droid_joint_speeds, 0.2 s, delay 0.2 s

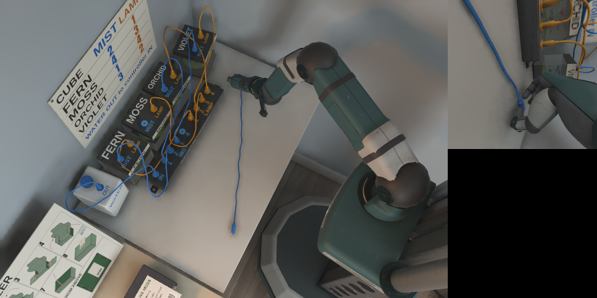R joints 22 74 92 -38 -54, 629 -254 2, 20 -61 -77, 95 31 0, 13, tips 17 27 106, 17 67 108, 6 43 74. Torso joints 725. Base. Camera 253 469 1361, 19 -31 -93, -83 -56 2

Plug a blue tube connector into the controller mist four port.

[-0.12, -0.41, 0.50, -0.08, 0.01, 0.87, 0.000, 0.000, 0.000, 0.000, 0.000, 0.000, 0.000, 0.000, 0.000, 0.000, 0.000, 0.000, 0.00]
